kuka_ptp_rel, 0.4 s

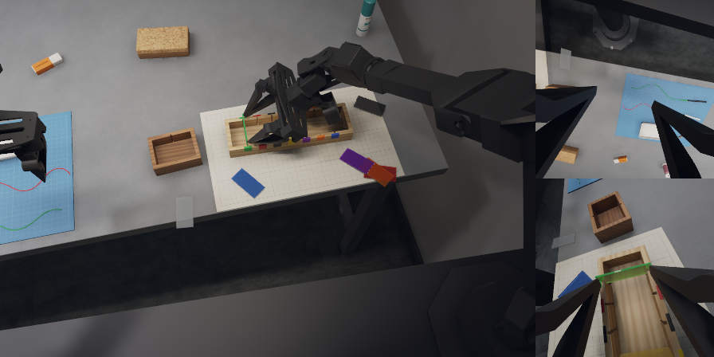R joints 24 35 92 57 51 78, 477 -143 45, -3 70 -72, 100 0 -4, 59. L joints 42 8 89 3 84 40, 345 197 208, -5 -3 -100, 3 100 -3, 66. Camera 25 -102 767, 43 -7 -90, -15 -99 0

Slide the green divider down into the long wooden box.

R: PTP_REL {A1 0.91, A2 -0.08, A3 -0.79, A4 -4.14, A5 -0.57, A6 3.36}
R: GRIP(58.1)
